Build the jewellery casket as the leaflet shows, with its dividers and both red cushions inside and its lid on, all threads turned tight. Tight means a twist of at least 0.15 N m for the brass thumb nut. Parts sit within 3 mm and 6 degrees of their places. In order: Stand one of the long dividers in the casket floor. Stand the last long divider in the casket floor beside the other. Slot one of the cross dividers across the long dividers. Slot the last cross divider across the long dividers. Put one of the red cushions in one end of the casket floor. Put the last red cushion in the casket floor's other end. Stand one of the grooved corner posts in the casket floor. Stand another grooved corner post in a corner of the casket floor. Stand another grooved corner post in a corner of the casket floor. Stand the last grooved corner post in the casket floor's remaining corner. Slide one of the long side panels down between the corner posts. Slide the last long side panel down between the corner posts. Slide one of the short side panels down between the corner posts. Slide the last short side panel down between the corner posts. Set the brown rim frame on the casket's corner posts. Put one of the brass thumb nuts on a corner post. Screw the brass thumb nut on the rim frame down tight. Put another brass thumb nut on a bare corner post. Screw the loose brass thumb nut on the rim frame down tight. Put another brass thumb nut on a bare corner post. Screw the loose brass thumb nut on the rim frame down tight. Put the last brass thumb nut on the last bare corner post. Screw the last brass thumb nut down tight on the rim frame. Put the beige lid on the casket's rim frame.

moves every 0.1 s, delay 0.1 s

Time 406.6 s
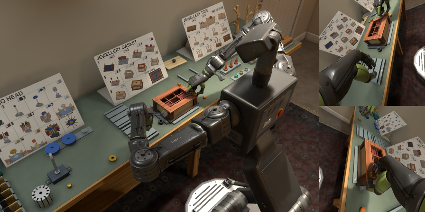C542 R543766561491600498405491470013t517527606i518567608m506544574r490540566l478539559e623671589 L480754491500600500486500401013t515467624i523439625m506439626r491460566l479461559e483699394

R500501501502493501500e499498499
R500501502502493501500e504506502
R501501499501492500500e510513505
R501501497500492500500
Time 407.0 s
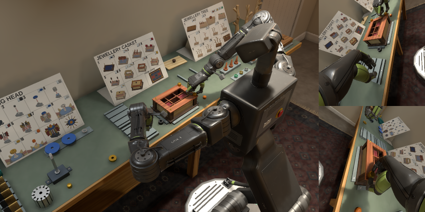C542 R542766561491600498410491458013t517527606i518567608m506544574r490540566l478539559e624674590 L480754491500600500486500401013t515467624i523439625m506439626r491460566l479461559e483699394

R502501499501490500500e516526507
R502501500502481500500
R502501500503472500500e509538506
R503501501503466501500
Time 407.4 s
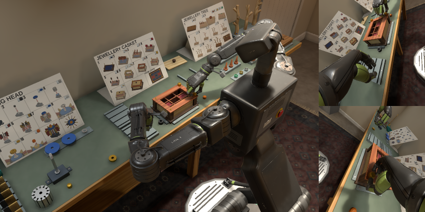C542 R543766561492600498424492436013t517527606i518567608m506544574r490540566l478539559e630688593 L480754491500600500486500401013t515467624i523439625m506439626r491460566l479461559e483699394

R501501500504459501500e484523502
R501502499505451501500
R501502498506447501500e459508497
R502502498506447500500
